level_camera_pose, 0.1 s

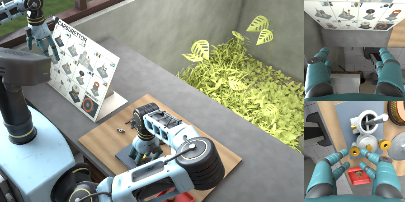R 17 950 700, 0 100 0, 83 0 56, 26, tips 18 -21 131, 19 21 131, -19 19 130, -19 -19 130. L -393 779 1077, 0 100 0, 73 0 -69, 112, tips 19 66 131, 19 -66 131, -19 -66 131, -19 66 131. Base. Camera 1054, 3 69 72, 100 -4 0
R504738425500600500583500556026t500500500i500500500m500500500r500500500 L402695519500600500573500431112t500500500i500500500m500500500r500500500 B500500500

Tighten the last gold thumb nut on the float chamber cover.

R506737427500600500534500594017t500504500i500496500m500496501r500504501
